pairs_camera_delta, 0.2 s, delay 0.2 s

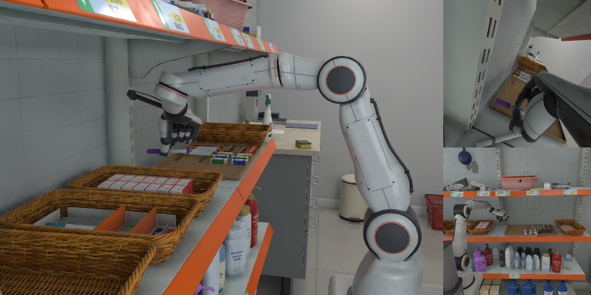R -165 16 1345, -21 87 44, 23 -40 89, 0, tips 24 52 155, 26 80 157, 9 63 89, -14 61 80, -32 59 73. Base. Camera 357, 1 -98 -19

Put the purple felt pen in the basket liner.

position x=-25 y=+6 z=-98 rotation rx=+0.2 ry=-0.7 rz=-0.1 thumb thumb_x=+1 thumb_y=+4 thumb_z=-2 index index_x=+1 index_y=-4 index_z=-2 middle middle_x=+0 middle_y=+0 middle_z=+0 ring ring_x=+0 ring_y=+0 ring_z=+0 little little_x=+1 little_y=+0 little_z=+0
